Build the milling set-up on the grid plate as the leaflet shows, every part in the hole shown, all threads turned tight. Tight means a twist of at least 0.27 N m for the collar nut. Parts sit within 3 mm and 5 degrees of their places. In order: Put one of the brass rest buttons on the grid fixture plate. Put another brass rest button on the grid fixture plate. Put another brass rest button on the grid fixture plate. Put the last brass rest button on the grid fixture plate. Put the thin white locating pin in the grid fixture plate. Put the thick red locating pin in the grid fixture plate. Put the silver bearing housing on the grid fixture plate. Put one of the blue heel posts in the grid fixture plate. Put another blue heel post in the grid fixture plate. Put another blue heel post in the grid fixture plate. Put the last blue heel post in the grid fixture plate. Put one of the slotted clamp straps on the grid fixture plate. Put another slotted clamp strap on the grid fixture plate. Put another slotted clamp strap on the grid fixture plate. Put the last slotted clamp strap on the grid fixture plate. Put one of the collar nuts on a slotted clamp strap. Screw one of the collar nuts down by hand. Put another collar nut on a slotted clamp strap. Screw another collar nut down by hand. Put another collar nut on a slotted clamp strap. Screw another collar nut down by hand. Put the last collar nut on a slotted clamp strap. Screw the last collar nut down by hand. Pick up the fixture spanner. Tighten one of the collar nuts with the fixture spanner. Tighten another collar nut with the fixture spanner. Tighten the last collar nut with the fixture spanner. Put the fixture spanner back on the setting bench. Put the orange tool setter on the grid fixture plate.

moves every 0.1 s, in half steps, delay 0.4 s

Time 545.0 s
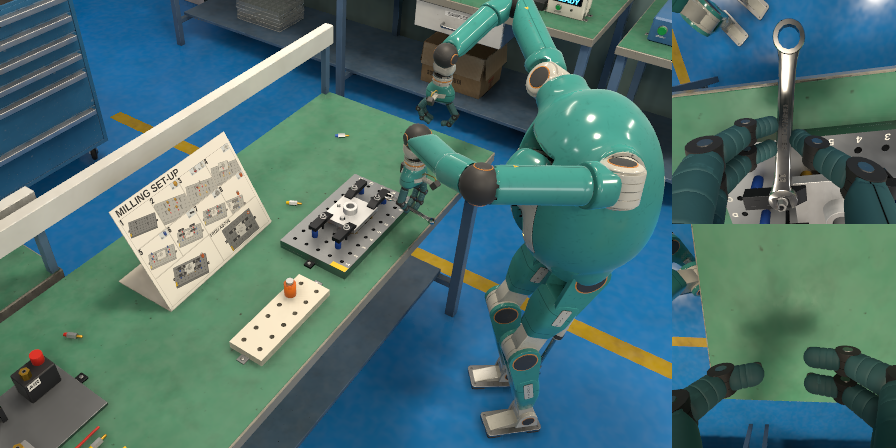C541 R578794698500600500413500550030t500476630i512523631m488523630e635713740 L550805611500600503434502425008t500513645i512488646m488488646e576730538

L503518518501480498500
L501506506
L500498500502500501500
hold
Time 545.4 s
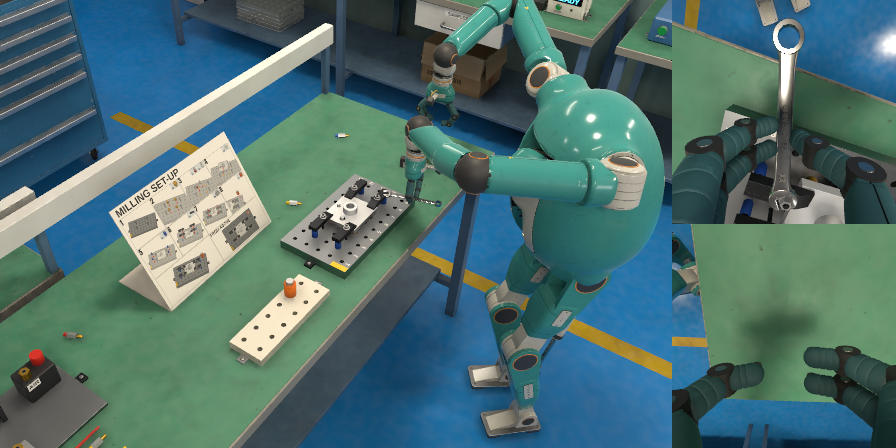C541 R578794698500600500413500550030t500476630i512523631m488523630e635713740 L553808624500600504470504405008t500513645i512488646m488488646e575732551

hold
L500500500
hold
L500498500
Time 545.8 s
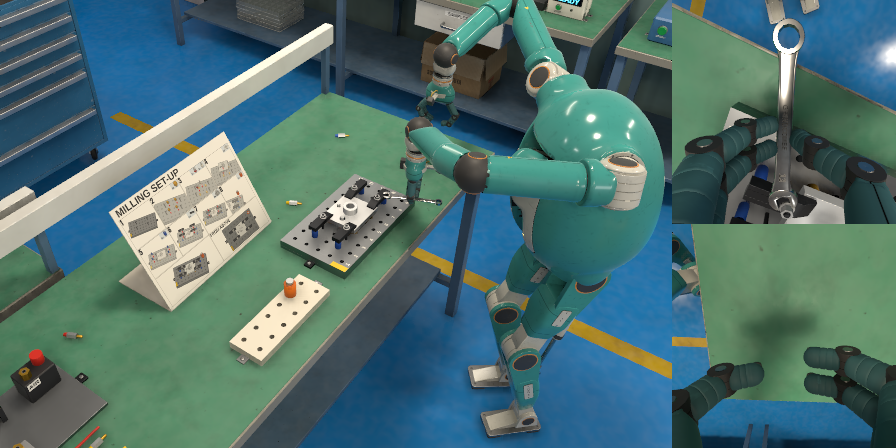C541 R578794698500600500413500550030t500476630i512523631m488523630e635713740 L553809625500600505476505403008t500513645i512488646m488488646e575733553

L500496500
hold
L500498500
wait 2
L498500499
L496504499498500499500
